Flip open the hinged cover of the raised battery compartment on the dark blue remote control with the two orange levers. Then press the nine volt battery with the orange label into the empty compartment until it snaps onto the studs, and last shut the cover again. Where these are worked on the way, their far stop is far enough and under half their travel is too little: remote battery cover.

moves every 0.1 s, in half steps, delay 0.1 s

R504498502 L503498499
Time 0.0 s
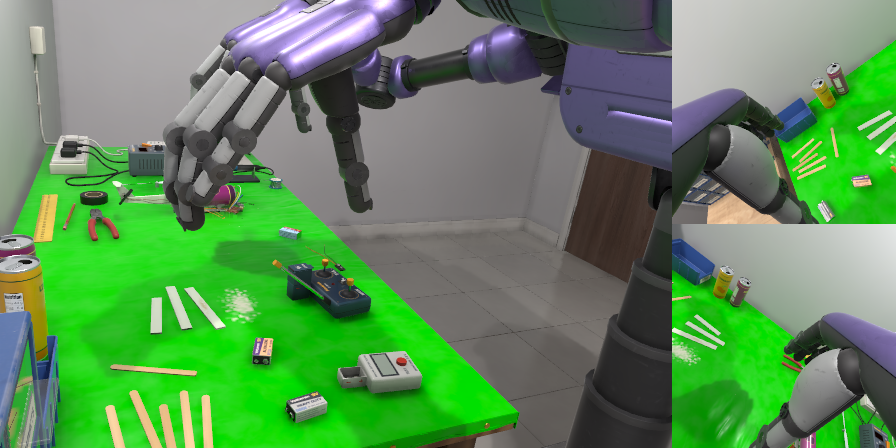C519 R465543512500600500408500461168t526482716i537682718m507683719r478684713l451681680e535526627 L491543392500600500592500539168t526519716i537318718m507317719r478316713l451319680e593494307

R502498501i499500500m500497500
Ri496500500m500466497r500482502l500496502
Ri493500499m501423474r501428488l503461511
Ri492500499m503407433r503398448l510407492
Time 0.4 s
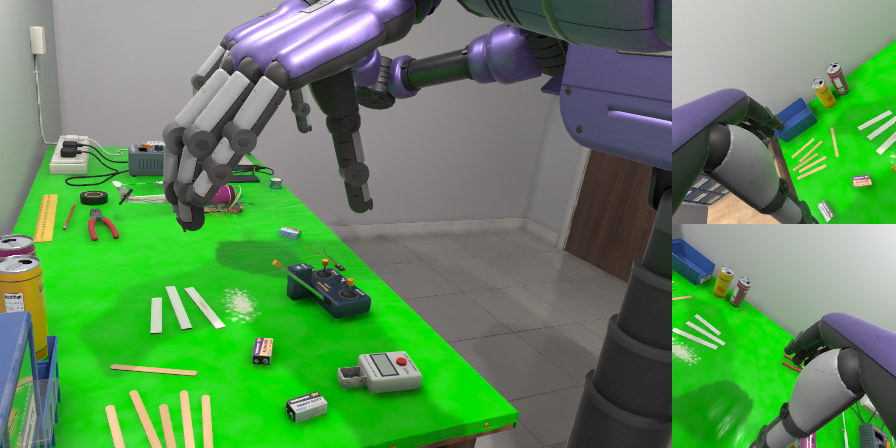C519 R465543512500600500408500461163t526482716i534682718m507659718r478671714l451677682e534526627 L491544391500600500592500539168t526519716i537318718m507317719r478316713l451319680e593494307

Ri494501499m503435426r504416408l513396443 L504498502
Rm503474449r503464422l508436421
Ri499500500r501494460l502484440
Rm501499490l500501478
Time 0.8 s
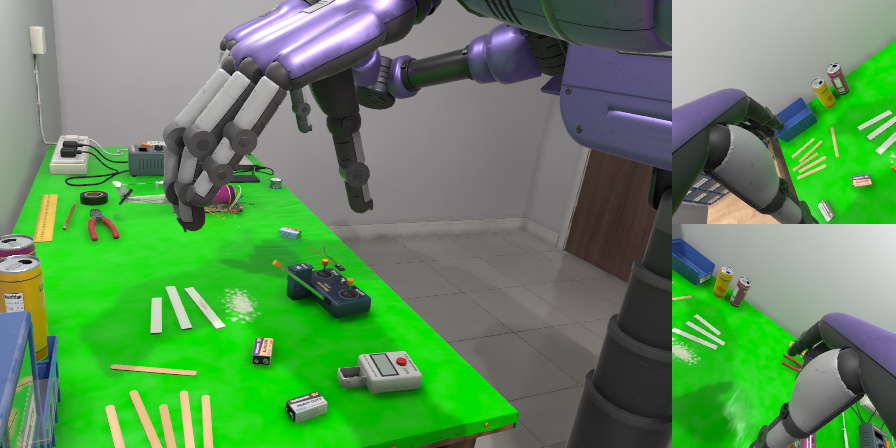C519 R465543512500600500408500461122t526481716i527683717m511576639r482570621l463565620e534526627 L491544391500600500592500539168t526519716i537318718m507317719r478316713l451319680e593494307

Rm500500492r501500497l500503493
Rl501502495
Rl501500497
Rl501500498
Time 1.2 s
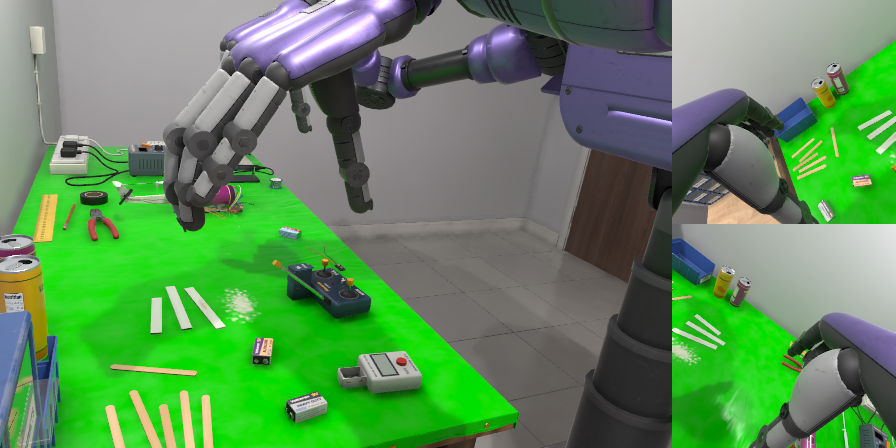C519 R465543512500600500408500461122t526481716i527683717m511576630r483570616l462569606e534526627 L491544391500600500592500539168t526519716i537318718m507317719r478316713l451319680e593494307

Rt500505501i500488502 L503498504499502502500
Rt500512501i500481502 L508500511498506504500
R504498500t500513501i500484501 L513504518497514505500
R506502497500494500500t500513500i500488500 L517508527493520508500
